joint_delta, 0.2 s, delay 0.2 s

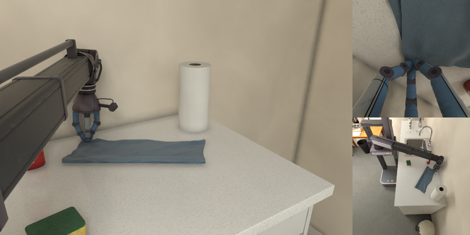R joints -64 240 239 4 -91 -133, 427 834 929, -8 2 -100, -95 -31 7, 0, tips 0 -6 148, 6 3 149, -8 5 148. Torso joints 694. Camera 250 -27 1330, 48 80 -37, 86 -51 1

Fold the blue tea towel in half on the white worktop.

R500500500500500500530t500527483i467481472m532481474
